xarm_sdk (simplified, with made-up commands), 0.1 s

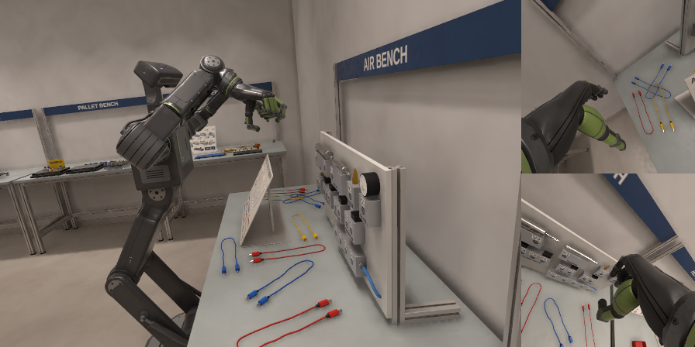R 434 -360 460, 20 -10 -97, 95 -20 22, 32, tips 16 12 113, 16 75 108, 6 43 74, -10 40 66, -21 39 60. L 404 448 413, -1 -1 -100, -100 1 1, 96, tips 15 12 123, 21 -106 124, 4 -106 125, -13 -107 122, -28 -104 102. Base. Camera 398 -1228 554, 0 97 -25, 99 -2 -11
right.set_servo_cartesian([434.4, -359.5, 459.7, 167.4, 3.4, 77.4])
right.set_gripper_position(282)
right.move_thumb(15.7, 12.3, 113.1)
right.move_index(16.2, 74.8, 107.7)
right.move_middle(6.0, 43.4, 74.2)
right.move_ring(-9.9, 39.9, 66.1)
right.move_little(-21.4, 38.9, 59.7)
left.set_servo_cartesian([403.9, 447.7, 412.7, 179.6, -0.3, -90.3])
left.set_gripper_position(850)
left.move_thumb(15.0, 12.0, 123.1)
left.move_index(21.1, -105.6, 124.2)
left.move_middle(4.0, -106.2, 125.3)
left.move_ring(-12.5, -106.9, 121.5)
left.move_little(-28.1, -104.4, 102.2)
base.move(0.0, 0.0, 0.0)

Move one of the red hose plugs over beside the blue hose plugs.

right.set_servo_cartesian([445.1, -379.4, 408.1, 164.8, 5.9, 69.7])
right.set_gripper_position(172)
right.move_thumb(16.7, 24.3, 106.1)
right.move_index(17.1, 69.0, 107.9)
right.move_middle(5.7, 43.9, 74.2)
right.move_ring(-9.9, 40.1, 65.6)
right.move_little(-21.6, 39.4, 59.6)
left.set_servo_cartesian([404.1, 448.1, 412.4, 179.6, -0.3, -90.3])
